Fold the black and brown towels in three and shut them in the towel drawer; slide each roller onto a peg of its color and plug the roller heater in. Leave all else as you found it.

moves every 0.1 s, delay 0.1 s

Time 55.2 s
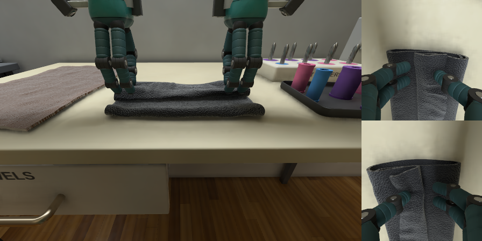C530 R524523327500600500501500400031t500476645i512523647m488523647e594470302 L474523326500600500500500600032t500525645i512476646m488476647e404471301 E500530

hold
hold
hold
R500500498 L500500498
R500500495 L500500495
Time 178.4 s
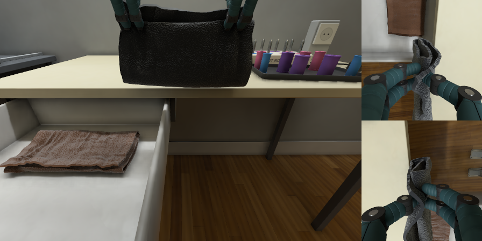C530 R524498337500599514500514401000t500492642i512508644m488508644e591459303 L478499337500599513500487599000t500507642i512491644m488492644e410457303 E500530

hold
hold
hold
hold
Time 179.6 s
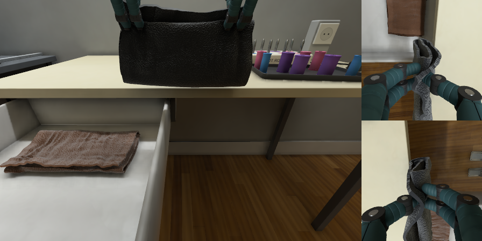C530 R524498337500599514500514401000t500492642i512508644m488508644e591459303 L478499337499599513500487599000t500507642i512491644m488492644e410457303 E500530

B499514500
B499518500
B498522500
B498526500
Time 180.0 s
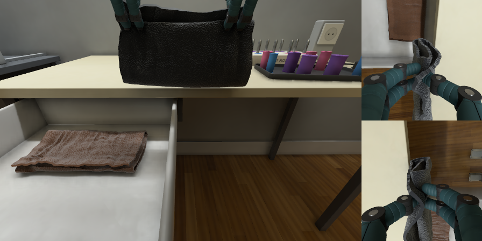C530 R524498337500599514500514401000t500492642i512508644m488508644e591459303 L478499337499599513500487599000t500507642i512491644m488492644e410457303 E500530

B498529500
B498532500
B498534500
B498535500
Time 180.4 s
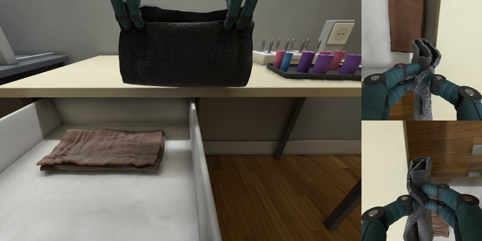C530 R524498337500599514500514401000t500492642i512508644m488508644e591459303 L478499337500599513500487599000t500507642i512491644m488492644e410457303 E500530

B497537500
B497537500
B497537500
B497537501
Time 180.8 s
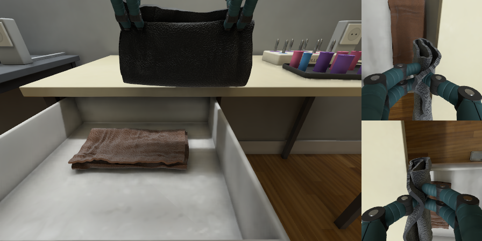C530 R524498337500599514500514401000t500492642i512508644m488508644e591459303 L478499337500599513500487599000t500507642i512491644m488492644e410457303 E500530

B498535501
B498533500
B498532500
B498529500
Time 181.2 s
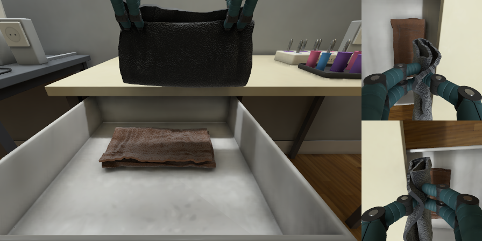C530 R524498337500599514500514401000t500492642i512508644m488508644e591459303 L478499337500599513500487599000t500507642i512491644m488492644e410457303 E500530

B498525500
B498521500
B499518500
B499514500
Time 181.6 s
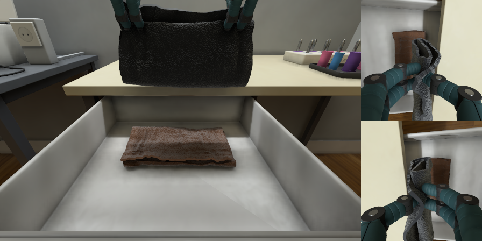C530 R524498337500599514500514401000t500492642i512508644m488508644e591459303 L478499337500599513500487599000t500507642i512491644m488492644e410457304 E500530

B499509500
B500505500
hold
hold
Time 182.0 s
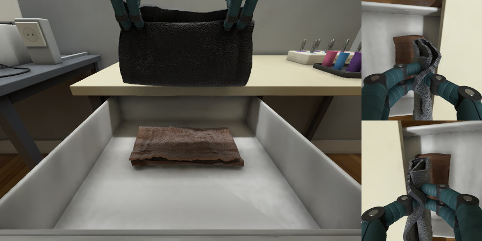C530 R524498337500599514500514401000t500492642i512508644m488508644e591459303 L478499337500599513500487599000t500507642i512491644m488492644e410457304 E500530

hold
hold
hold
hold
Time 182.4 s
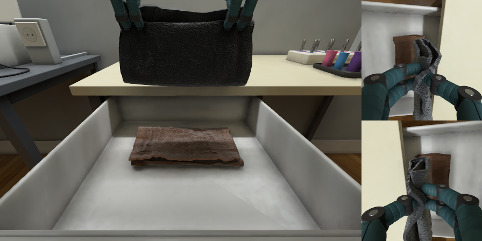C530 R524498337500599514500514401000t500492642i512508644m488508644e591459303 L478499337500599513500487599000t500507642i512491644m488492644e410457303 E500530

hold
R500502496 L500502496
R500505492 L500505492
R501508488 L500508488
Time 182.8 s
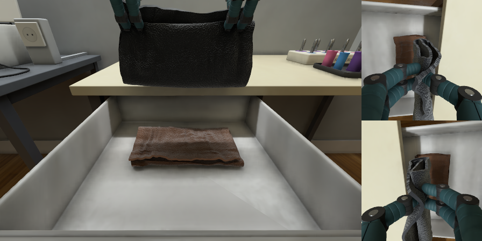C530 R524499336500599514500514401000t500492642i512508644m488508644e592459303 L478500336500599513500487599000t500507642i512491644m488492644e409458303 E500530

R501509485 L500510485
R500510483 L501510483
R500511482 L501511482
R501511482 L500511483
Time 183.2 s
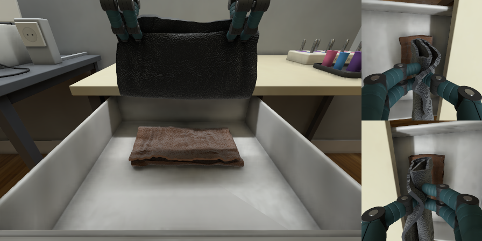C530 R524504329500599514500514401000t500492642i512508644m488508643e595462302 L478504329500599514500486599000t500507642i512491644m488492644e407460302 E500530

R501510483 L500510483
R501510483 L501511483
R501511483 L501511483
R501512484 L500512484
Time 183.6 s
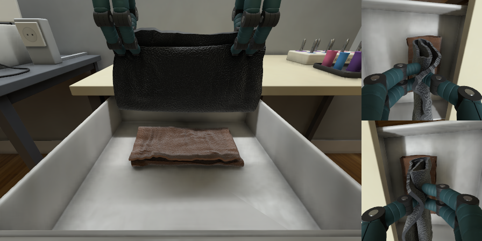C530 R524509321500599514500514401000t500492642i512508644m488508643e597464301 L478509321500599514500486599000t500507642i512491644m488492644e406463302 E500530

R501514486 L500514485
R500516489 L500516488
R500517491 L500517491
R500519493 L500519493
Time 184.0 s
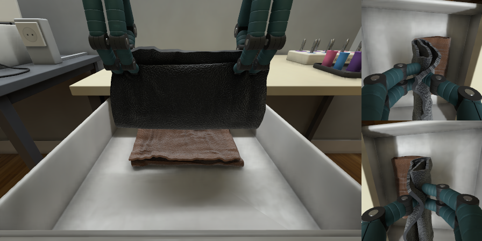C530 R524515316500599514500514401000t500492642i512508644m488507643e598468300 L478516316500599514500486599000t500507642i512491644m488492644e405466301 E500530

R500519494 L501519495
R500519495 L500519495
R500519495 L500519495
R500520495 L500519495
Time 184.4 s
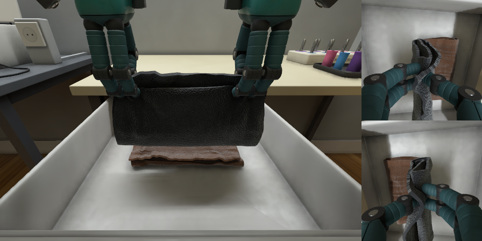C530 R525524314500599513500513401000t500492642i512508644m488507643e599473299 L478524314500599514500486599000t500507642i512491644m488492644e404471301 E500530

R500520495 L500520495
R500519494 L500519494500500499500
R500518493 L500519493
R500518492 L500518492
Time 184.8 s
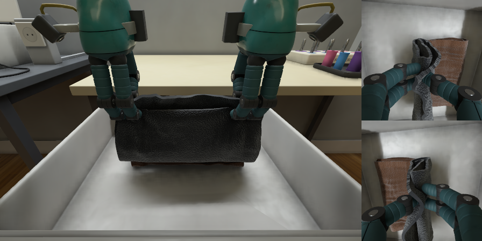C530 R524532311500599513500513401000t500492642i512508644m488507643e599478299 L478533311500599513500487599000t500507642i512491644m488492644e404477300 E500530

R500517491499500501500 L500517491499500500500e501507499
R500517489t500533475 L500517489498500500500
R501516488498500500500 L500516488498500500500
R500515487 L500515487
